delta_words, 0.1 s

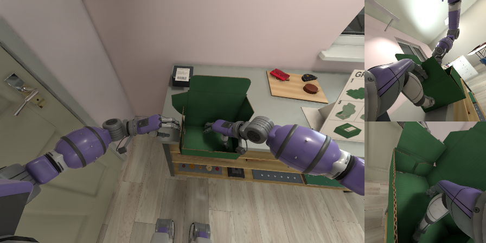R 153 568 298, -3 100 4, -72 -5 69, 96, tips 15 -16 120, 24 105 124, 6 106 125, -10 41 66. L -43 497 295, 76 64 12, -63 77 -11, 55, tips 15 -12 125, 24 -82 125, 7 -82 125, -10 -40 66. Base. Head 5 55. Camera 1382, 0 82 57, 100 0 0

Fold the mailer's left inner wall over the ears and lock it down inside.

R right 3 down 10 near 5 tipnear 2 tipright 1 close 4t500500500i500500500m500489503r500500500 L right 21 down 1 away 5 cw 6 tipright 1 open 1t500500500i500499500m500501500r500500500 B500500500 E499500
